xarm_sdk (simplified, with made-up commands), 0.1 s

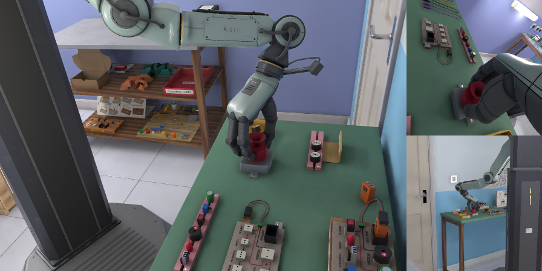R 489 260 50, 10 -2 -100, -26 -96 0, 36, tips 18 27 148, 30 82 150, 7 83 149, -14 52 67. Base. Camera 897 -296 529, -61 58 -53, 73 67 -10
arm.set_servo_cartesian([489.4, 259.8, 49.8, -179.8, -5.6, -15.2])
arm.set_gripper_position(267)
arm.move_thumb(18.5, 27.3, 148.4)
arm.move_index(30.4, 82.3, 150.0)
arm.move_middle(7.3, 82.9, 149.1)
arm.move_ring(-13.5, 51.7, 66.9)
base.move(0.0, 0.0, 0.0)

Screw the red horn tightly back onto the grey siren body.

arm.set_servo_cartesian([489.1, 259.4, 46.7, -179.9, -5.1, -32.2])
arm.set_gripper_position(159)
arm.move_thumb(23.8, 66.7, 134.3)
arm.move_index(27.6, 59.5, 142.9)
arm.move_middle(7.1, 64.3, 142.2)
arm.move_ring(-13.5, 51.3, 67.6)
base.move(0.1, 0.0, 0.0)
